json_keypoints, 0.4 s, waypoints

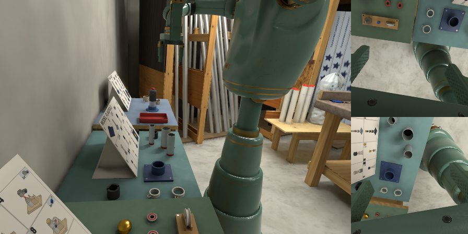R 382 -174 498, -2 1 -100, -86 -50 1, 110. L 401 354 595, -1 0 -100, 0 -100 0, 110. Base. Camera 433 919 575, -8 -94 -33, -100 6 7
{"right": {"points": [384.5, -175.8, 618.3, 438.6, -141.7, 497.8, 326.2, -207.0, 498.9]}, "left": {"points": [401.8, 354.0, 715.5, 400.7, 288.8, 595.6, 401.1, 418.8, 595.3]}, "base": [0.0, 0.0, 0.000]}

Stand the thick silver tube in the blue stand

{"right": {"points": [386.3, -176.8, 518.4, 442.2, -145.3, 397.9, 329.1, -209.5, 398.9]}, "left": {"points": [402.6, 354.2, 615.2, 401.6, 289.0, 495.3, 402.0, 419.0, 495.1]}, "base": [0.0, -0.1, 0.000]}
